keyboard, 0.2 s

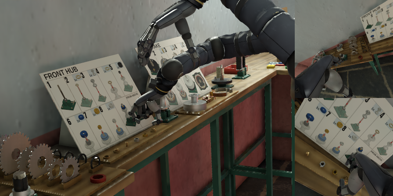R -35 462 1627, 0 100 0, -86 0 51, 30, tips 16 16 107, 16 78 107, 7 43 74, -10 40 66, -21 39 59. L 41 164 1133, 0 100 0, 99 0 -13, 96, tips 15 12 123, 21 -106 124, 4 -106 125, -13 -107 122, -28 -104 102. Base. Camera 1353, -2 22 98, 100 7 0

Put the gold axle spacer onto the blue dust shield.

R> a4 f8 s12
